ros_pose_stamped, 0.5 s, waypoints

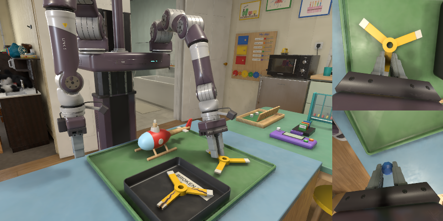R 326 -365 74, 0 0 -100, 99 -15 0, 27. L 573 36 31, 36 -7 -93, -19 -98 0, 19. Base. Camera 930 -516 380, -73 62 -29, 65 76 1
right_pose: {position: {x: 0.3258, y: -0.3648, z: 0.0737}, orientation: {x: 0.759, y: 0.651, z: -0.001, w: 0.001}}
right_gripper: {position: 0.0271}
left_pose: {position: {x: 0.5732, y: 0.0359, z: 0.0308}, orientation: {x: 0.978, y: -0.094, z: 0.185, w: 0.017}}
left_gripper: {position: 0.0190}
base: {forward: 0.0000, left: 0.0000, turn_left: 0.000}

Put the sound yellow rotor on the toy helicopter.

right_pose: {position: {x: 0.3257, y: -0.3646, z: 0.1631}, orientation: {x: 0.759, y: 0.651, z: -0.002, w: 0.000}}
right_gripper: {position: 0.0004}
left_pose: {position: {x: 0.5692, y: 0.0331, z: 0.1378}, orientation: {x: 0.979, y: -0.086, z: 0.184, w: 0.015}}
left_gripper: {position: 0.0003}
base: {forward: 0.0002, left: 0.0000, turn_left: 0.000}
